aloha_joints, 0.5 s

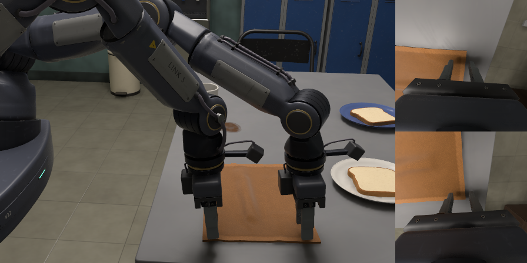R joints -28 65 -5 86 -28 36 45, 508 23 33, 11 1 -99, 7 -100 0, 38. L joints -14 82 -1 37 -23 62 27, 677 36 33, 10 1 -100, 7 -100 0, 37. Torso joints 487. Camera 531 -668 532, -7 91 -41, 100 8 1
[-0.237, 1.435, -0.019, 0.640, -0.400, 1.082, 0.476, 0.34, -0.485, 1.127, -0.085, 1.494, -0.496, 0.620, 0.777, 0.34, 0.487]

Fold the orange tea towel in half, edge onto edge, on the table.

[-0.227, 1.477, -0.020, 0.598, -0.399, 1.078, 0.466, 0.34, -0.480, 1.165, -0.094, 1.476, -0.500, 0.595, 0.781, 0.34, 0.487]
